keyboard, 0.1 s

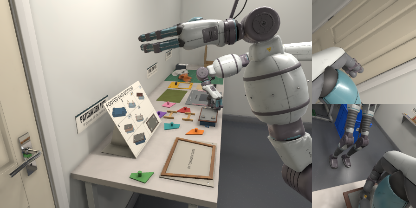R 384 589 1399, 1 100 1, 48 0 -88, 7, tips 24 37 132, 27 75 135, 9 54 89. L 18 48 671, -73 9 68, 66 -19 73, 119, tips 21 14 152, 30 -130 154, 6 -130 154. Base. Camera 636, 0 36 93, 100 1 0

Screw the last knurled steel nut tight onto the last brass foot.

R> a1 f1 e11 x7 thumb 0 2 -1 index 1 -2 -1 middle 0 -1 -2
